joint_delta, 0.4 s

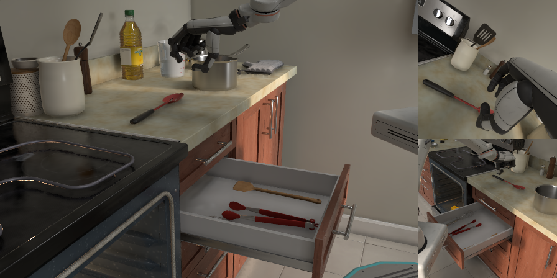R joints -61 24 98 -119 7 125, 436 684 1045, 19 37 -91, 59 70 40, 17, tips 24 39 155, 24 94 157, 9 62 106, -14 57 94, -31 56 84. Torso joints 515. Camera -831 1101 1271, 88 -34 -32, -36 -93 0

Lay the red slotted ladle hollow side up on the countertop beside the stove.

R501499502521496480499t500500500i500499500m500500500r500500499l500500500
